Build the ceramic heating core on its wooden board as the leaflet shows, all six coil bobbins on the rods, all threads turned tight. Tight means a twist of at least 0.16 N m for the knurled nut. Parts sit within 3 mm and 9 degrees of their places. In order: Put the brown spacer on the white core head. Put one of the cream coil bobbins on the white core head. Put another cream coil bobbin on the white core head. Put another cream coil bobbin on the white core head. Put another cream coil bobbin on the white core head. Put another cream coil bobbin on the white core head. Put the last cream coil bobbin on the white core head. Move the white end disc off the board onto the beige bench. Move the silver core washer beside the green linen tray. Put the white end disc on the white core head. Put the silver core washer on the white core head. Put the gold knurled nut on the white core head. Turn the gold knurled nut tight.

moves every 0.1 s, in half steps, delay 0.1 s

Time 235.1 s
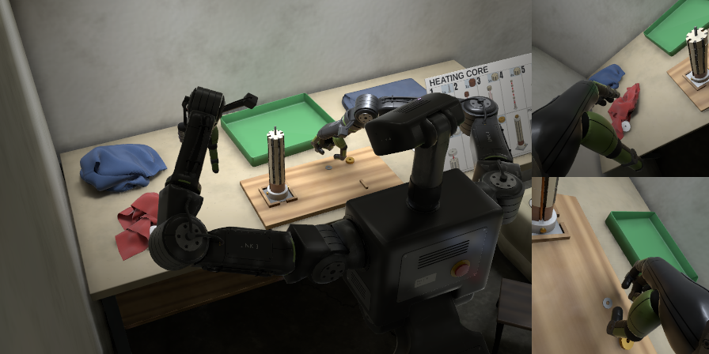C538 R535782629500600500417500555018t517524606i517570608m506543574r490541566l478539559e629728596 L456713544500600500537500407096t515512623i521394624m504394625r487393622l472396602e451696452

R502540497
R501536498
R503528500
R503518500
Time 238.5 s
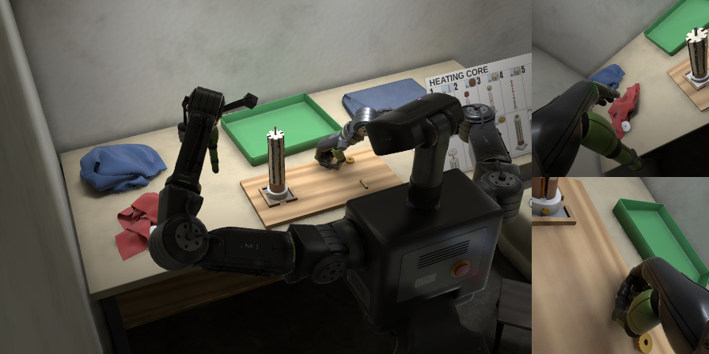C538 R535791629500600500417500555000t517540607i519552608m506544574r490540566l479539560e629733596 L456713544500600500537500407096t515512623i521394624m504394625r487393622l472396602e451696452

R503478500t500493500i499507500
R501468498t500488500i498515500
R501462498t500488499i498517500
R501460498t500490500e497476500
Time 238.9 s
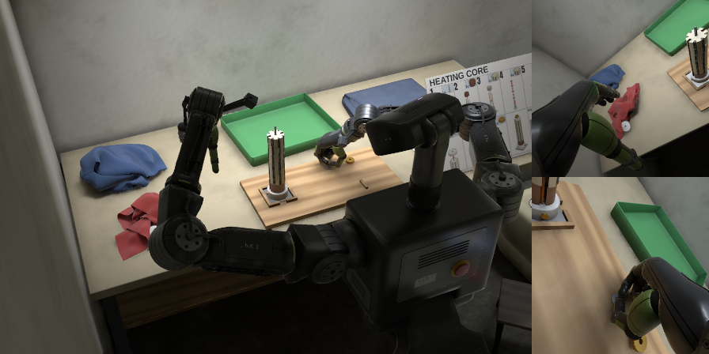C538 R535788629500600500417500555002t517534606i518558608m506544574r490540566l479539560e629732596 L456713544500600500537500407096t515512623i521394624m504394625r487393622l472396602e451696452

R504464498t499494500
R503474500
hold
R501496498
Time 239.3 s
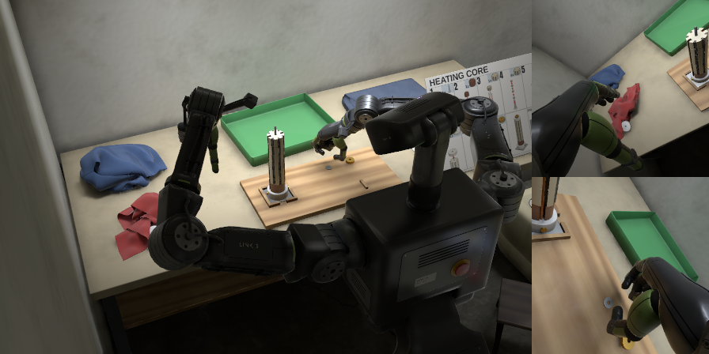C538 R535780629500600500417500555018t517524606i517570607m506544574r490540566l479539560e629728596 L456713544500600500537500407096t515512623i521394624m504394625r487393622l472396602e451695452

hold
hold
R503514500
R503532500
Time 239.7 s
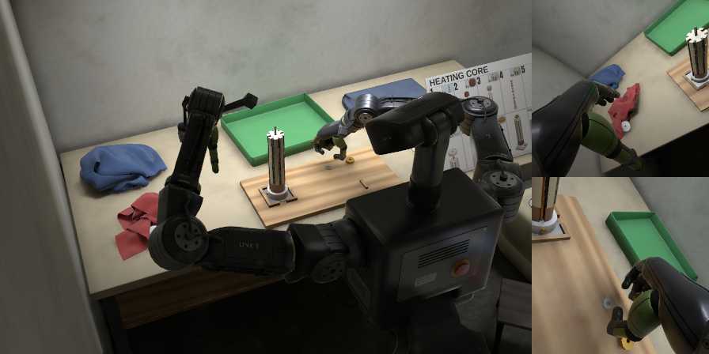C538 R535781629500600500417500555018t516524606i517570607m506544574r490540566l479539560e629728596 L456713544500600500537500407096t515512623i521394624m504394625r487393622l472396602e451695452

R504542498
R503538500
R503530500
R501518498
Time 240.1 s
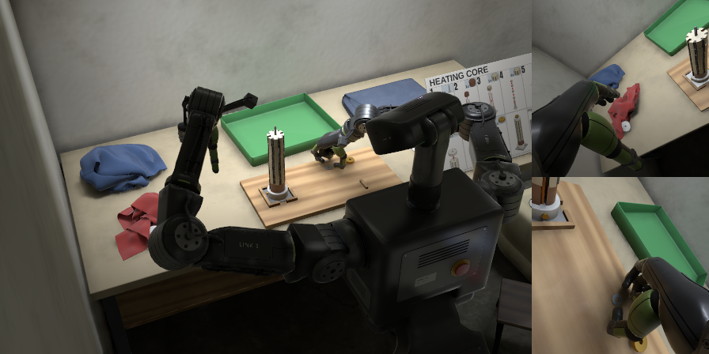C538 R535789629500600500417500555018t516524606i517570607m506544574r490540566l479539560e629732596 L456713544500600500537500407096t515512623i521394624m504394625r487393622l472396602e451695452

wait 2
R503498500
hold
Rt501505500i500495500
hold
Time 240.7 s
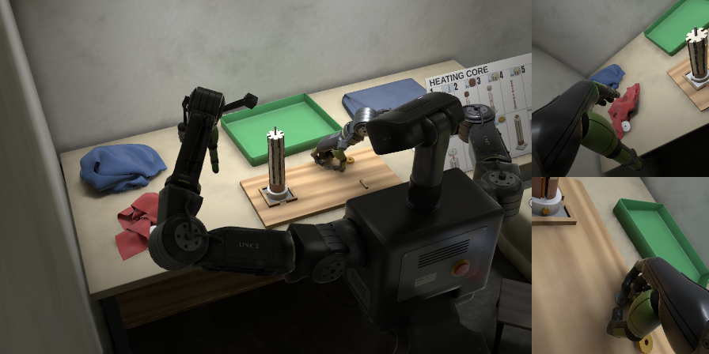C538 R535791629500600500417500555018t516524606i517570607m506544574r490540566l479539560e629734596 L456713544500600500537500407096t515512623i521394624m504394625r487393622l472396602e451695452

hold
Ri500495500
hold
Rt500501500i500495500
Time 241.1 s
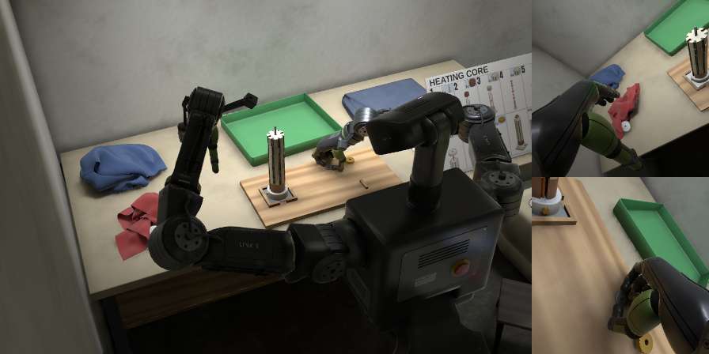C538 R535791629500600500417500555010t517529606i518563608m506544574r490540566l479539560e629734596 L456713544500600500537500407096t515512623i521394624m504394625r487393622l472396602e451695452

Rt500502500i501495500
Rt500503500i501495500
Rt500504500i501495500
Rt500504500i500495500
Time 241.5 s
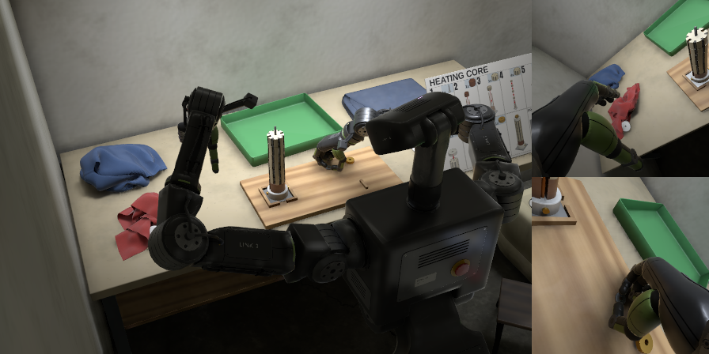C538 R535791629500600500417500555004t517532606i519558608m506544574r490540566l479539560e629734596 L456713544500600500537500407096t515512623i521394624m504394625r487393622l472396602e451695452

Ri500495500
Rt500503500i500495500
Rt500503500i501496500
Rt500503500
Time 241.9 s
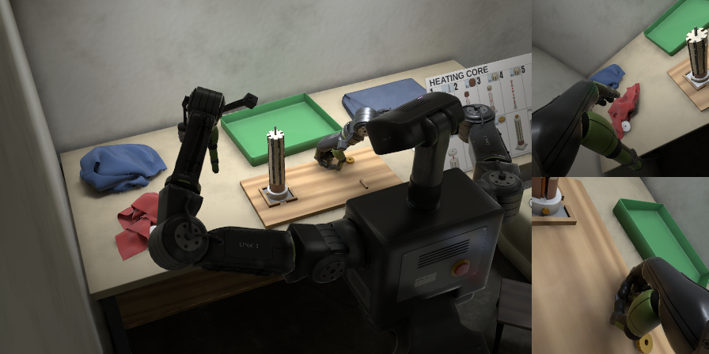C538 R535791629500600500417500555000t517536606i519553608m506544574r490540566l479539560e629733596 L456713544500600500537500407096t515512623i521394624m504394625r487393622l472396602e451695452

Rt500503500
Rt500503500
Rt500504500
Rt500505500
Rt500501499i500499499
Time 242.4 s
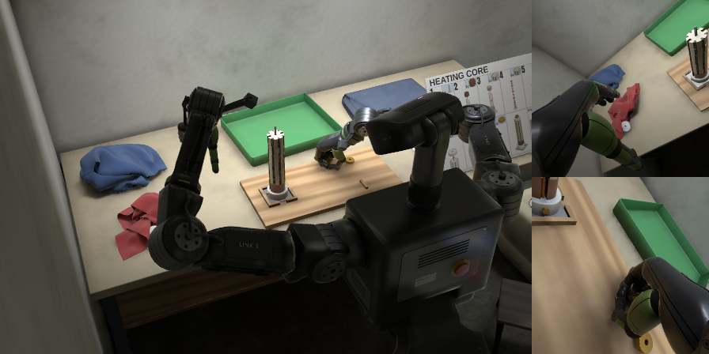C538 R535791629500600500417500555000t517539607i520552608m506544574r490540566l479539560e629733596 L456713544500600500537500407096t515512623i521394624m504394625r487393622l472396602e451695452

R503496500t500501498i500497498
R503484500t500496500i499502499
R503472500t500490500i498511500
R501464498t500486500i498517500e500478503
R501462498i498516500
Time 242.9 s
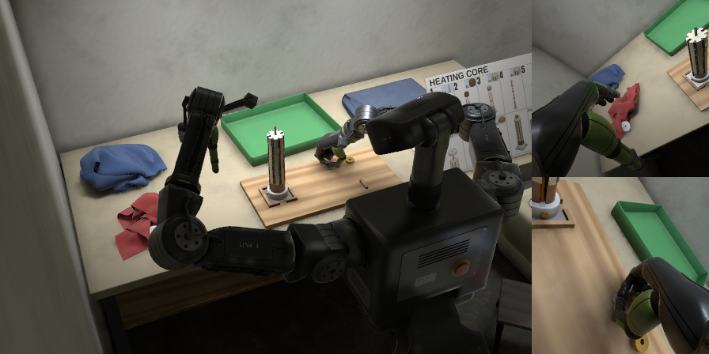C538 R535788629500600500417500555000t517537606i519554607m506544574r490540566l479539560e629732596 L456713544500600500537500407096t515512623i521394624m504394625r487393622l472396602e451695452

R501462498t500492501
R502468497t500496500
R503480500
hold
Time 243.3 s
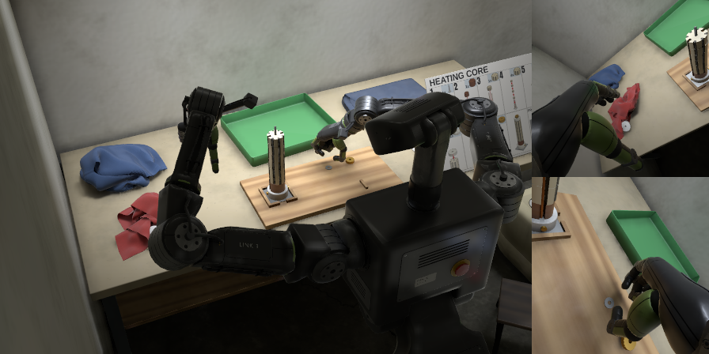C538 R535781628500600500417500555018t517524607i517570607m506544574r490540566l479539560e629728596 L456713544500600500537500407096t515512623i521394624m504394625r487393622l472396602e451695452

hold
hold
R502516497
R502532497
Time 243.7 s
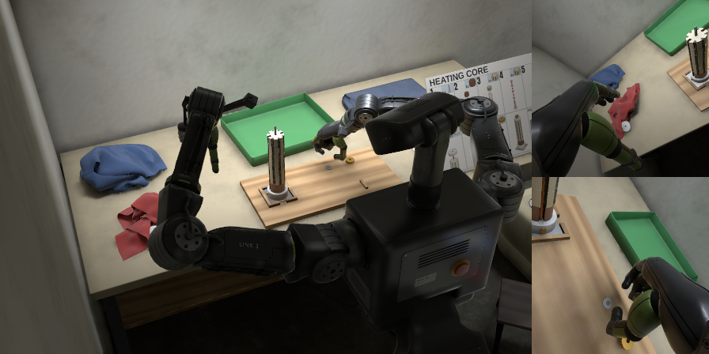C538 R535782629500600500417500555019t517523606i517570607m506544574r490540566l479539560e629729596 L456713544500600500537500407096t515512623i521394624m504394625r487393622l472396602e451695452

R501540498
R502536501
R503530500
R503518500
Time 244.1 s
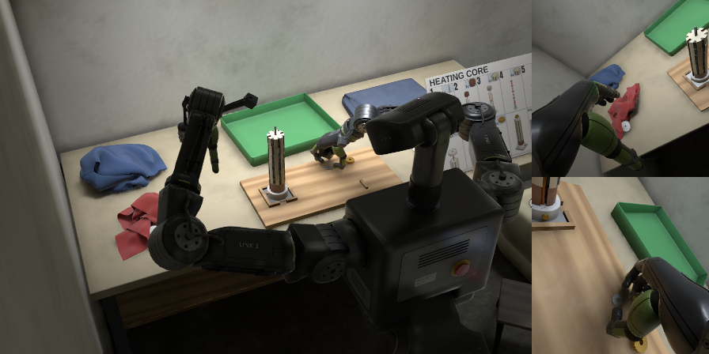C538 R535790629500600500417500555019t517523606i517570607m506544574r490540566l479539560e629733597 L456713544500600500537500407096t515512623i521394624m504394625r487393622l472396602e451695452

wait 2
R503498500
hold
Rt500505500i500495500
hold
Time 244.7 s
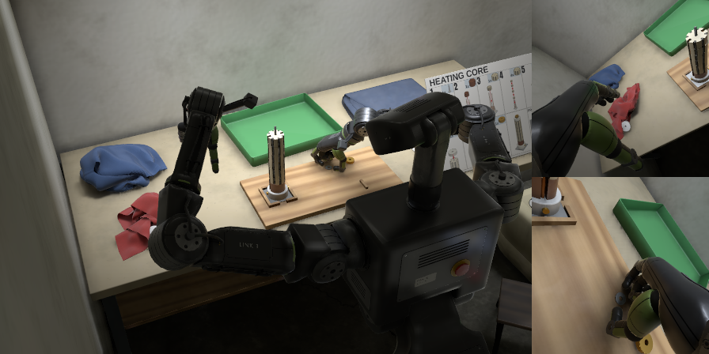C538 R535791629500600500417500555018t517524606i517570607m506544574r490540566l479539560e629734596 L456713544500600500537500407096t515512623i521394624m504394625r487393622l472396602e451695452

hold
Ri500495500
Rt500501500i500495500
Rt500501500
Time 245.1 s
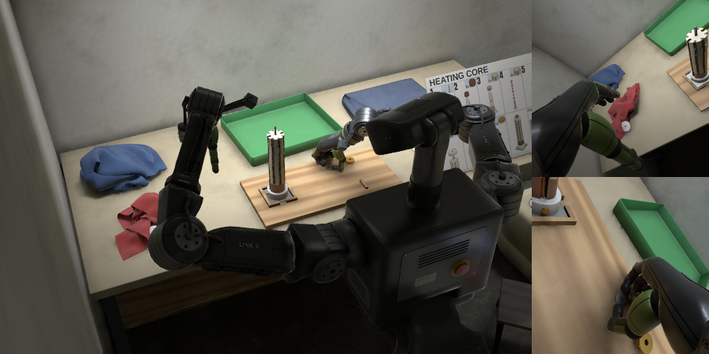C538 R535791629500600500417500555010t517529606i518564608m506544574r490540566l479539560e629734596 L456713544500600500537500407096t515512623i521394624m504394625r487393622l472396602e451695452

Rt500503500i500495500
Rt500504500i500495500
Rt500504500i500495500
Rt500503500i500495500
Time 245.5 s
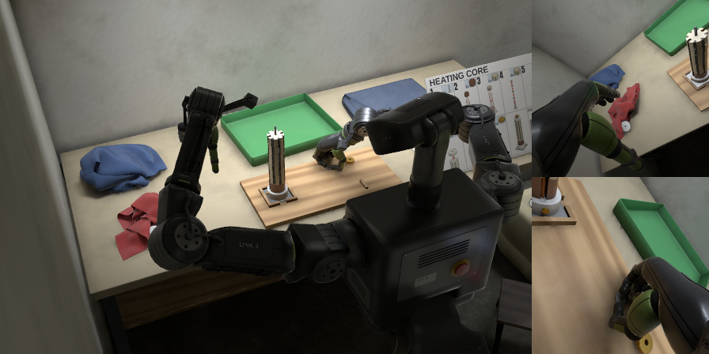C538 R535791629500600500417500555004t517532606i518558608m506544574r490540566l479539560e629734596 L456713544500600500537500407096t515512623i521394624m504394625r487393622l472396602e451695452

Rt500503500i501495500
Rt500503500i501495500
Rt500503500i501495499
Rt500501499i500498498
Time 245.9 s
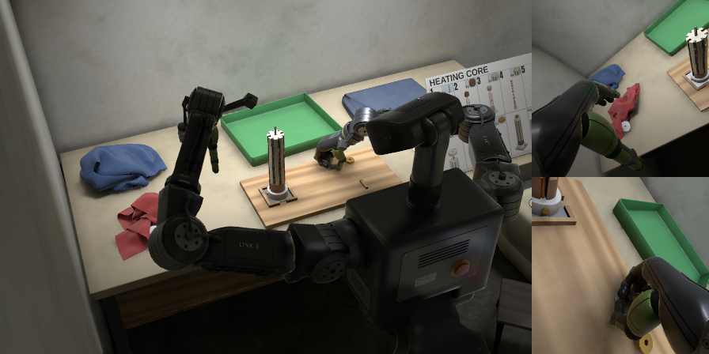C538 R535791629500600500417500555000t517536606i519553608m506544574r490540566l479539560e629734596 L456713544500600500537500407096t515512623i521394624m504394625r487393622l472396602e451695452

Rt501503498i501496498m500500497r500500497l500500497
Rt501503498
Rt500504501i500499501m500500501r500500501l500500501
hold
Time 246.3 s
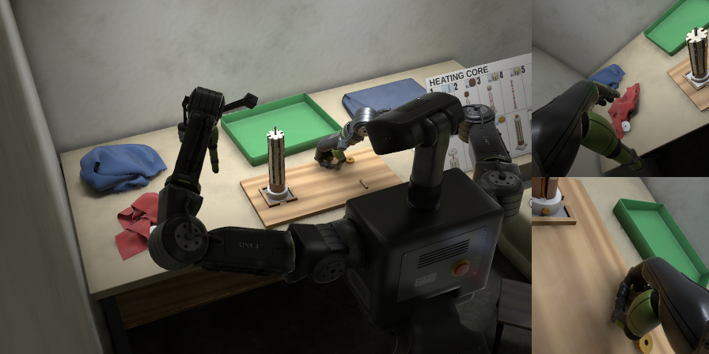C538 R535791629500600500417500555000t518538605i520550607m506544572r490540564l479539557e629734596 L456713544500600500537500407096t515512623i521394624m504394625r487393622l472396602e451695452

Rt499504501
R501496498t500496500i499508500m500500501
R501484498t500485500i498516499
R501472498t500485500i498516499e499480502
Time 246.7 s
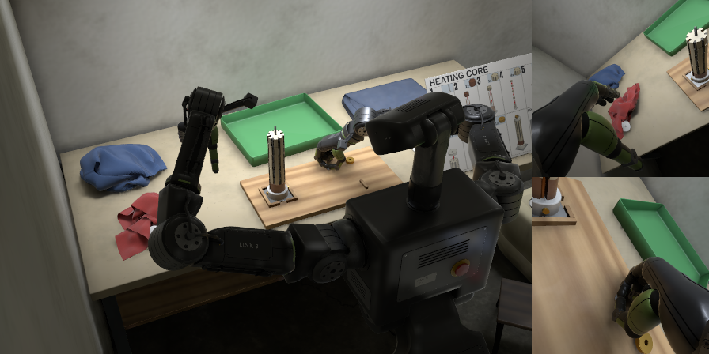C538 R535790629500600500417500555001t517535607i519558608m506544574r490540566l479539560e629733597 L456713544500600500537500407096t515512623i521394624m504394625r487393622l472396602e451695452

R503464500i498512500
R504462498t500495499
R504462498t500498500
R503468500t500499500
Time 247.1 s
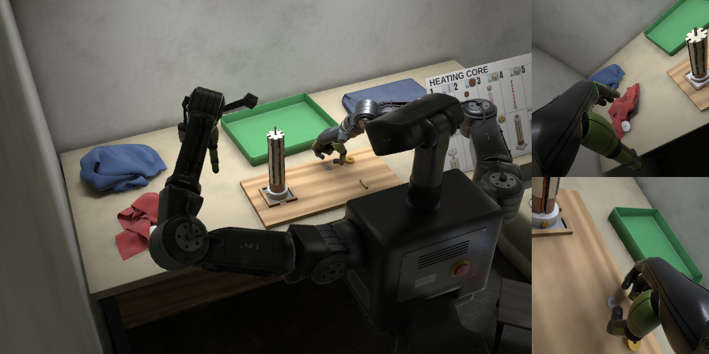C538 R535784628500600500417500555018t517524606i517570608m506544574r490540566l479539560e629730596 L456713543500600500537500407096t515512623i521394624m504394625r487393622l472396602e451696452

R501480498
hold
hold
hold
R503516500
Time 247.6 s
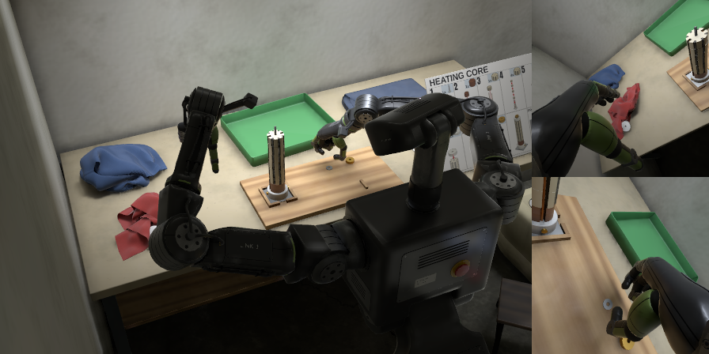C538 R535780628500600500417500555018t517524607i517570608m506544574r490540566l479539560e629728596 L456713544500600500537500407096t515512623i521394624m504394625r487393622l472396602e451696452

R503532500
R504540498
R504536498
R504530498
